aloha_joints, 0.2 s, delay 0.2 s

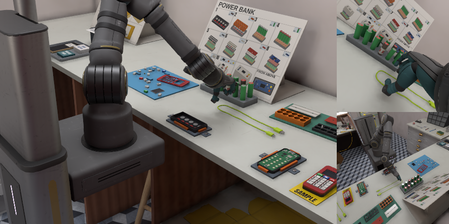R joints -53 36 -64 132 -49 -41 75, 501 6 42, 22 20 -96, 97 -7 21, 27, tips 13 12 91, 13 67 91, 5 36 62. Torso joints 507. Base. Camera -480 -923 640, 56 70 -44, 78 -63 0
[-0.922, 0.627, -1.110, 2.302, -0.864, -0.710, 1.317, 0.34, 0.013, 0.012, 0.091, 0.013, 0.067, 0.091, 0.005, 0.036, 0.062, 0.507, 0.000, 0.000, 0.000]

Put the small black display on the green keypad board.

[-1.299, 0.456, -1.019, 2.278, -0.852, -0.165, 1.440, 0.35, 0.013, 0.012, 0.091, 0.013, 0.067, 0.091, 0.005, 0.036, 0.062, 0.506, 0.000, 0.000, 0.000]
